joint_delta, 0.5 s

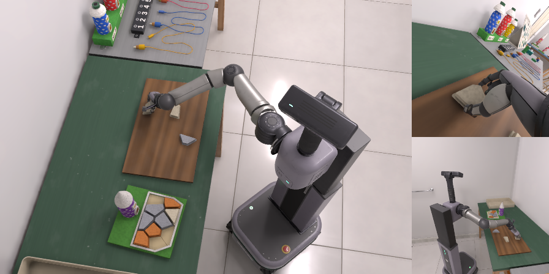R joints 94 106 70 89 46 67 -61, 312 -661 948, 32 -14 -94, -40 -92 0, 33, tips 13 8 105, 13 71 106, 5 36 60, -8 34 53. Torso joints 830. Base. Camera 700 300 2614, -26 -37 -89, -80 60 -1

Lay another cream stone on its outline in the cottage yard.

R518534564631498531402484t500509499i501492499m500500495r500500497 B500500500
